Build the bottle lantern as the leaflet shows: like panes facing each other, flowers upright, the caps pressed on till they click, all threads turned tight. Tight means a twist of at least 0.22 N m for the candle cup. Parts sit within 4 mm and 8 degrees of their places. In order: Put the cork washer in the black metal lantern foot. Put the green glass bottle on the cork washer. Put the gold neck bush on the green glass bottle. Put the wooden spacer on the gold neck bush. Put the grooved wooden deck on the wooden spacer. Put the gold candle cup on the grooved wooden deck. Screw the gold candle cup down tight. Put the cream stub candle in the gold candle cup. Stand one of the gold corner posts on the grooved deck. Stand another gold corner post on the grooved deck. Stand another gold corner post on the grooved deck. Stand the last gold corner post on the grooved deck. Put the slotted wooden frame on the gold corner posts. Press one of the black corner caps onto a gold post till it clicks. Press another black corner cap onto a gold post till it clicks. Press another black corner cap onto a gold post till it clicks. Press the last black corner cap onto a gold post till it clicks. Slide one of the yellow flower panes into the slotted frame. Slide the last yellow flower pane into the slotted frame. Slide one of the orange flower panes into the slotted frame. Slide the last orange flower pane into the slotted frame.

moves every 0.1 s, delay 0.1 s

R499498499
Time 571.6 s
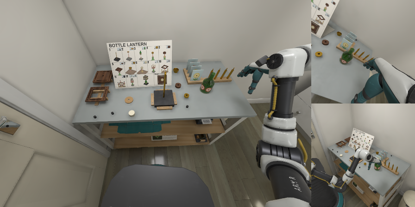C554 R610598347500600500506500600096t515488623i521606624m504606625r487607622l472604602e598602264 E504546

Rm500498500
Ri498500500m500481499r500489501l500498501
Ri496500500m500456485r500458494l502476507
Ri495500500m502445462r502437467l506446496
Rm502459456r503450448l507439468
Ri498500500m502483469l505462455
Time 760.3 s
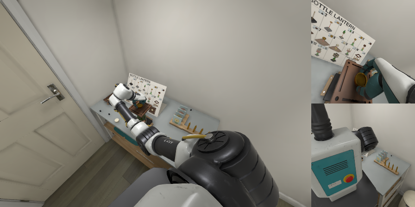C547 R472651385500600500573500569037t513519624i524572625m507572625r490543555l478541551e495618300 E459546

hold
Rt513537487i497481495
R499497499500503500500
R499497499500511500500
R499497499500519500500
R499497499500517500500
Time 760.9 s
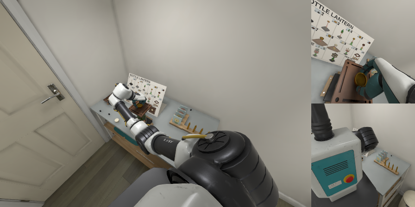C547 R472651385500600500577500563038t513519624i524572625m507572625r490543555l478541551e494617301 E459546

Rt515538487
hold
hold
R499497500500511501500
R499497500500519500500
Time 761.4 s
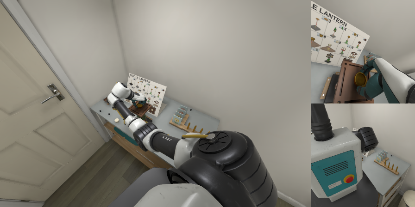C547 R472651385501600500584500555037t512520624i524572626m506571625r490543555l478541551e492614304 E459546

R499497501501518500500t517537486i497480494m499483494
hold
hold
R499497501
Rt519538486i497479494
Rt511520496i498489498m500491498
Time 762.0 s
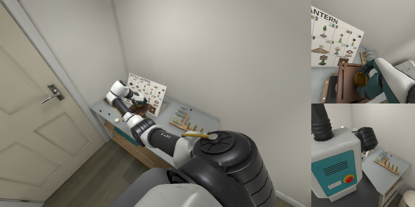C547 R472651385501600500592499540037t511520624i524572625m506571625r490543555l478541551e490610307 E459546

Rt500501500i499500500m500500501
Rt500498500i500502500m500502500
Rt502496500i500504500m500504500
Rt503492500i500509500m500509499r500499502l500499501
Rt504493500i500507500m500509499r500496503l500498505
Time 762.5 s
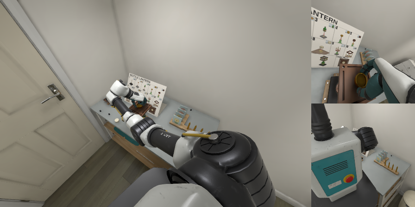C547 R472651385500600500592500539043t510517624i524575626m506574626r490543555l478541551e490610307 E459546

Rt503497500i500503499m500505499r500499505l500499504
Rt503501500m501500500r500499504
R501495498i500499500m500498500r500500506l501499504
R500490498t501502500l501499504
R500485498r500500504l501499504
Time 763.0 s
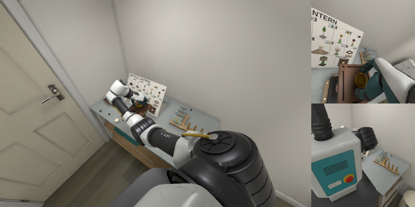C547 R472650385500600500592500538053t515512624i524580625m506581625r490540563l478539557e490610307 E459546

R500482498
R500484498
R500488498
hold
hold
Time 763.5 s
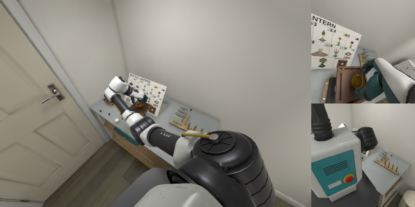C547 R472644385500600500592500538052t515513624i524580625m506580625r490540566l479539560e490609307 E459546

hold
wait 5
R491495499502496503500
R481493500504491505500
R471491500507487508500
R467492500508485508500
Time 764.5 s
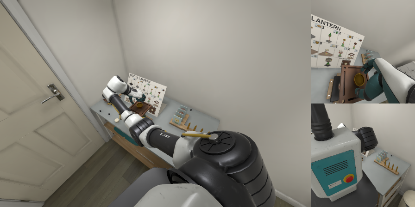C547 R467643385496600503589502545052t515513624i524580625m506580625r490541566l479539560e489609306 E459546

R464495500509484509500
R464498501510483510500
R465503501510483510500
R465506502509483510500
R465510502509484510500
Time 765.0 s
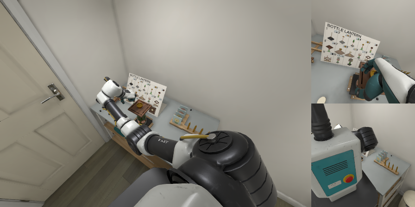C547 R450642387478597514573507568052t515513624i524580625m506580625r490541566l479539560e487613299 E459546

R465513502509483510500
R464518501510483510500
R464521501510483510500
R464526502509484510500
R466528502509484510500
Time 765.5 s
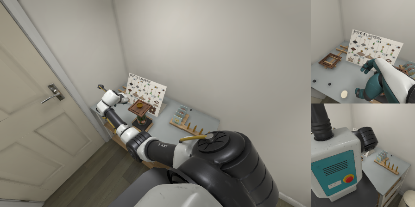C547 R433649388460590519553505585052t515513624i524580625m506580625r490540566l479539560e487617293 E459546

R469528502508485509500
R475525501507488507500
R484515501505492505500
R493507500
hold
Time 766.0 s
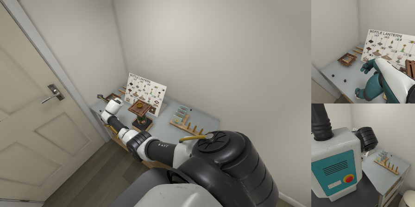C547 R419662389445581518532500595052t515513624i524580625m506580625r490540566l479539560e487617294 E459546

hold
hold
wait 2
R500501499
R500507499e500508501
R500515498e500517501
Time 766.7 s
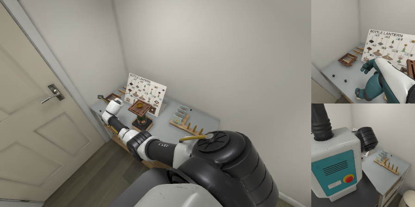C547 R419662390444581518532500595052t515513624i524580625m506580625r490540566l479539560e487617294 E459546

R500524498e500525501
R500528498e500526501
R499526499e499524502
R500524499e500524501
R500519499500500500500e500525501
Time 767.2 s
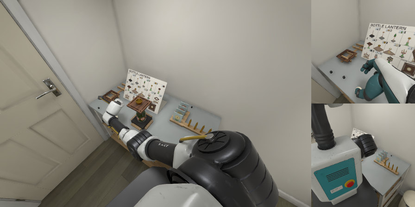C547 R419665389445581518532500595052t515513624i524580625m506580625r490540566l479539560e488616294 E459546

R500519499e500526500
R500521498e499527500
R500523498e500527500
R500521499e500526500
R500520499e499526500
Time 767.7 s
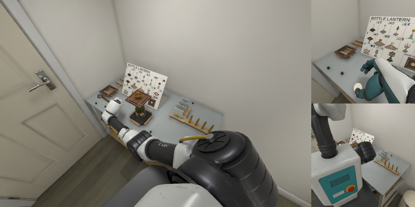C548 R421664387445581518532500595052t515513624i524580625m506580625r490540566l479539560e489616292 E459546

R500520499e499526500
R500520498e499527500
R500520499e499527500
R500518499e499528500
R500512499e499528499
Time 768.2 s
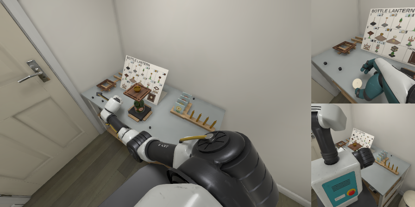C549 R423663385445581518532500595052t515513624i524580625m506580625r490540566l479539560e491618289 E459546

R499504499e499518499
hold
hold
hold
hold
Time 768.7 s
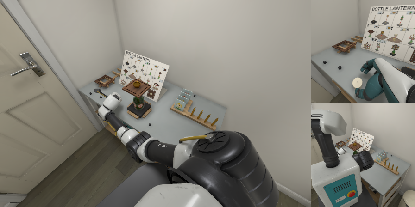C550 R424659384444581518532500595052t515513624i524580625m506580625r490540566l479539560e492620287 E459546

hold
R498508499
R494516500
R492522500
R491520502
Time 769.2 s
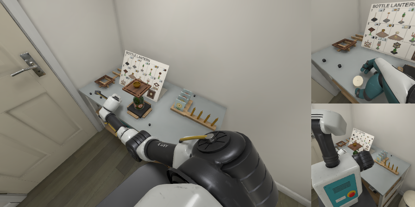C549 R423663384445581518532500595052t515513624i524580625m506580625r490540566l479539560e492619288 E459546

R493513501
R496507500
hold
hold
hold
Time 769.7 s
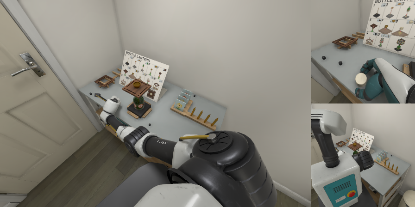C549 R420669384445581518532500595052t515513624i524580625m506580625r490540566l479539560e490615291 E459546

hold
hold
R501500499
Rm500500501
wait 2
R500500499t500505500i500495500m500495500
hold
Ri500495500m500495500
Rt500504500i500495500m499495500
Ri500495500m499495500
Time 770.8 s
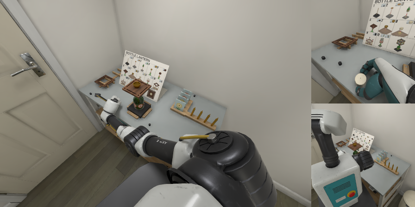C549 R421669385445581519532500595044t515517624i524576625m507577625r490540566l479539560e490615292 E459546

Rt500504500i500495500m499495500
Rt500504500i500494500m500495500
Rt500504500i500494500m500495500
Rt500499500i499500500m500495500
Rm500495500
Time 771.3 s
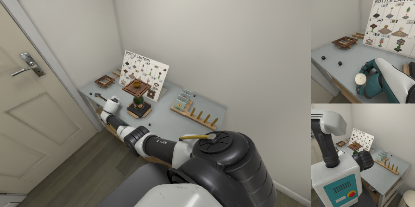C549 R421669385445581519532500595033t515521624i524569626m507571625r490540566l479539560e490615292 E459546

Rm500494500
Rt500504499i500496499m499499499
Rt501510499i500494499m499498499r500500498l500501498
Rt501514498i500492499m499496498r500500497l501500497
R500492498l501500497
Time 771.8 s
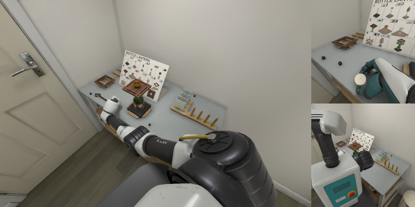C549 R421669385445581519532500595033t515520624i524568625m507568625r490540566l479539560e490615292 E459546

R500479498i499492498m500495498r500500497l501501497
R500462499t501510498m500496499r500500497l501501497
R500449499t501508498i499494498m500497499
R501442498r500500497l500500498
R502440498501499500500t501510498l500500498
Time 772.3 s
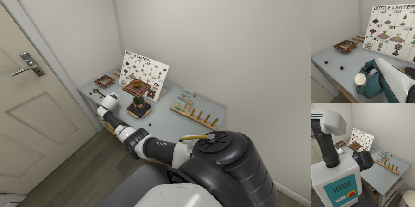C550 R421658385445581518532500595031t515521624i524568626m506567625r490540561l479540554e490617289 E459546

R504441499t501509499r500501497
R506442500500498500500t501510499i499494499l500501498
R510441500500497500500t501509499l500501499
R515443500500495500500r499501499
R522446501500493500500l500501500
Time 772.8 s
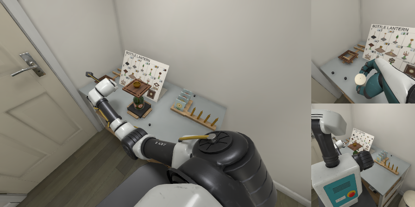C549 R423630385444581517529500596031t515521624i524568626m506567625r490541557l479541552e488615289 E459546

R528450501500491500500r500501499
R533452501500490500500
R535452501500489500500
R532455501500490500500
R527461500500491500500
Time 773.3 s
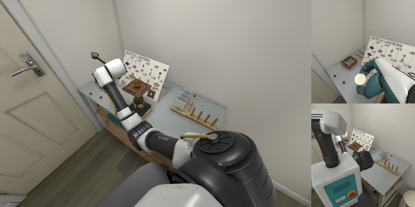C549 R435609385442581510517500598031t515521624i524568626m506567625r490542556l478542552e494614298 E459546

R520471500500494500500
R511484499
R504493499500499500500
hold
hold
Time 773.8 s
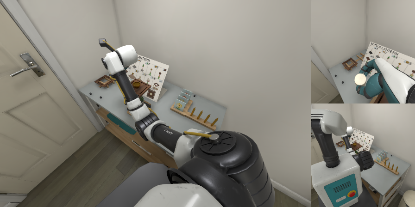C550 R445595386441581504507500600031t515521624i524568626m506567625r490542556l478542552e499611306 E459546

hold
B500501499
B501506492
B504515480
B507526464
B510537451
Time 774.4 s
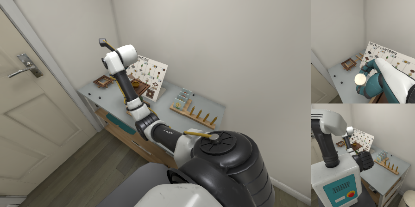C550 R444595385441581504507500600031t515521624i524568626m506567625r490542556l478542552e498611305 E459546

B513546439
B516552430
B517555425
B518557422
Rt502509498m500498500 B517556423
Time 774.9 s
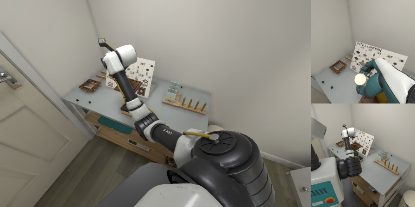C549 R444595386441581504506500600031t515521624i524568626m506567625r490542556l478542552e498611306 E459546

B516552427
B514546435
B511538447
B508529461
B505518475
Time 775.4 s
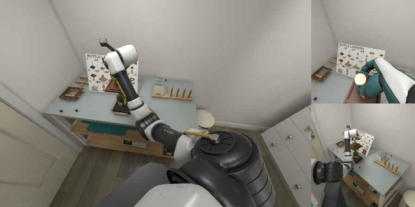C549 R445595386441581504506500600031t515521624i524568626m506568625r490542556l478542552e500611307 E459546

hold
hold
hold
hold
hold
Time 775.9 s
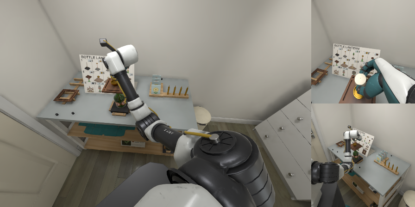C550 R445595386441581504507500600031t515521624i524568626m506568625r490542556l478542552e499611306 E459546

hold
hold
hold
hold
R498508496500499499500
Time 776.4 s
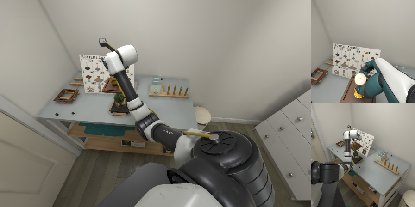C549 R445595386441581504506500600031t515521624i524568626m506568625r490542556l478542552e499611306 E459546

R496516494499499498500
R495516494
R497506497
hold
hold
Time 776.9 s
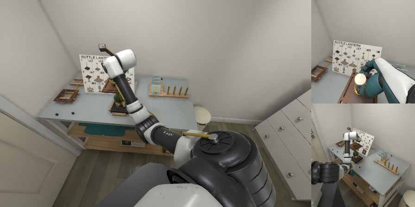C550 R444601384442582503506501600031t515521624i524568626m506568625r490542556l478542552e499613304 E459546

hold
hold
hold
R500497498
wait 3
R501506494500500499500
R502514490
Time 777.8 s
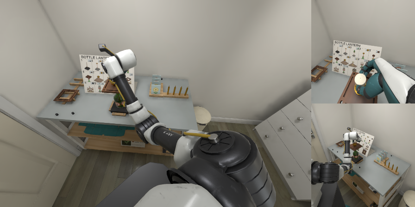C550 R444600384442582503506501600031t515521624i524568626m506568625r490542556l478542552e499613304 E459546

R502516491500500499500t500509499i499493498
R501511495
R500508498
R500509498
R500506499
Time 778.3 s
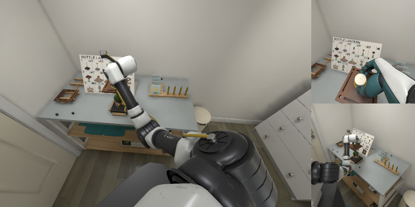C549 R444607382443582503506501600031t514521624i524568625m506568625r490542556l478542552e501617300 E459546

hold
Rt502512498
Rt502513498i499493499m500497500l500500499
R499503498499500499500t502514497r499501499
Rt502513497i498492498
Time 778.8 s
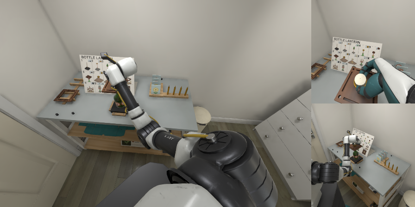C549 R444607383443582504506500600031t515521625i524567625m507567625r490542556l478542551e501618300 E459546

R499503498
R499499498
R499491498
R499484500
R499478504t501511498i499493498m499498499
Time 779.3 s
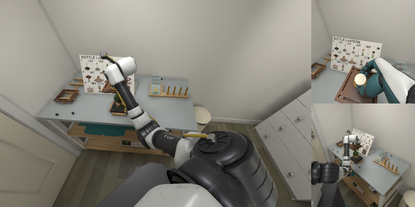C549 R444607382444583503506500600031t515521624i523568626m507567625r489543556l478542551e500617300 E459546

R499482505t501509498
R499489504
R500496502t501509499i500493499
Ri500494499r500500501l501500501
hold
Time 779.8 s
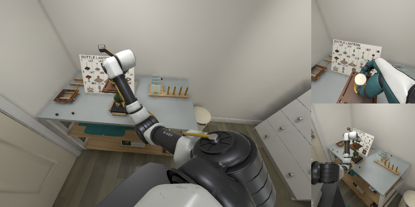C550 R444601384444583503506501600031t515521624i523568625m506567625r489543556l478542551e499613304 E459546

hold
R500506494
R501513491500500499500
R501515491
R501510495
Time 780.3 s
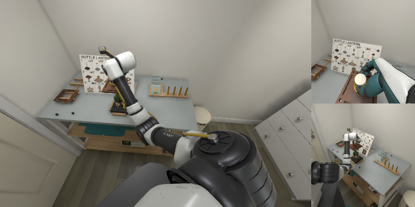C550 R444604383444583503506501600031t515521625i524568626m506567625r490543557l478542551e500615302 E459546

R500509498
R500509499
R500506499
R500505498t501511498i499493498m500499501r500500499
Rt501512498
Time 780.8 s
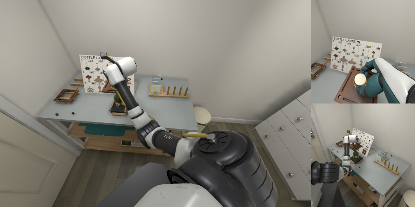C549 R444607383444583503506500600031t515521625i524568626m507567624r490543557l478542551e501617300 E459546

Rt501514497i499492498m500498500l500500499
hold
R499500498t502513497
R499492498m499498501
R499484500
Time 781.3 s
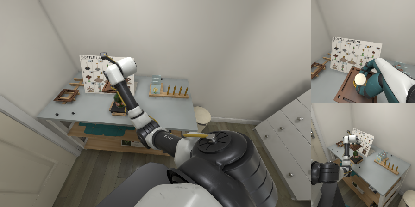C549 R444608383444583504506500600031t515521624i524567625m507567624r490543556l478542551e501617300 E459546

R499478504t501511498i499493498m500498500
R499482505t501509498
R499489504
R499495502l500500501
Ri499494499
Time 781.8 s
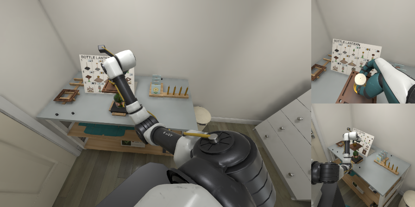C550 R444601384445583502506501600031t515521624i524568625m507568625r490543556l478542551e499613304 E459546

hold
hold
R501506493499500499500
R502513489
R501515490
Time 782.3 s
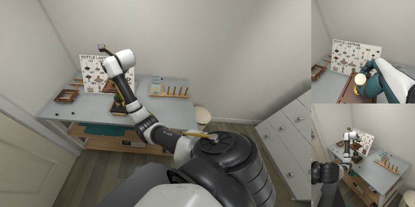C550 R444601385444583503506501600031t515522624i524568626m507568625r490543556l478542551e499613304 E459546

R500510495
R500509498500500499500
R500509498
R500506498
R500506498t502510498i499492498l501500500
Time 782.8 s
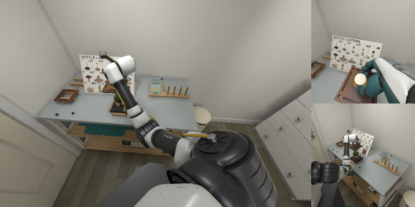C549 R444607382445584502506501600031t515521624i524568626m507567625r490543556l478542551e500616301 E459546

Rt502511498m499497500
Rt502513498i499491498
hold
R500501498
R500493498
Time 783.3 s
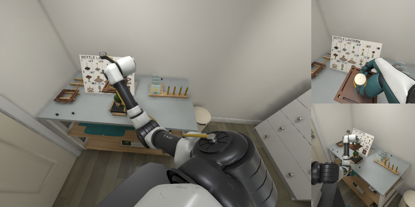C549 R444608383445584503506500600031t515521624i524568626m507567624r490543556l478542551e500617301 E459546

R500485500
R499479504
R499481505t501509498i499493498m500498499
R499489504
hold
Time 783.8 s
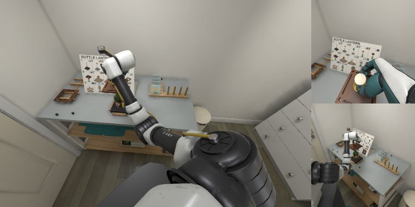C550 R444602384446584502506502600031t515522624i524568626m507568625r490543556l478542551e498613303 E459546

R500498500
hold
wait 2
R500506495
R501513492499500500500
R501515492
